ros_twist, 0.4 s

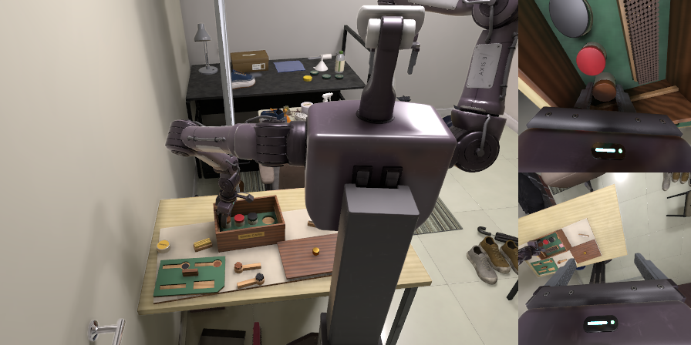R 476 -121 1457, 0 0 -100, 0 -100 0, 110. L 371 447 862, 2 16 -99, -98 18 1, 41. Base. Camera -655 174 1878, 80 10 -60, 10 -99 -3

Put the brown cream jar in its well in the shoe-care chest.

right_twist: {linear: {x: 0.000, y: 0.000, z: 0.000}, angular: {x: 0.00, y: 0.00, z: 0.00}}
right_gripper: {position: 0.110}
left_twist: {linear: {x: 0.000, y: -0.001, z: -0.013}, angular: {x: 0.00, y: 0.00, z: 0.00}}
left_gripper: {position: 0.031}
cmd_vel: {linear: {x: 0.000, y: 0.000}, angular: {z: 0.000}}
